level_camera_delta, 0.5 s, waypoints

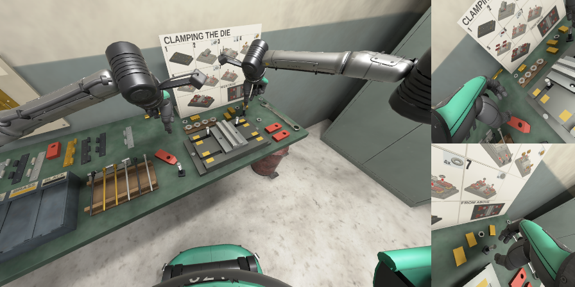R 139 339 526, 0 100 0, 44 0 90, 30, tips 15 24 125, 24 70 126, 6 70 126, -10 41 66, -21 40 59. L -136 294 324, -1 100 -1, 24 0 -97, 31, tips 15 -24 124, 24 -69 125, 6 -70 125, -10 -41 66, -21 -39 59. Base. Camera 427, 1 76 65, 100 -1 0

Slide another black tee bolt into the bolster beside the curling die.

R502506501500503500498t500503500i500497500m500497500r500499500l500499501 L500500500500500500501t500500500i500500500m500500500r500500500l500500500 B500500500
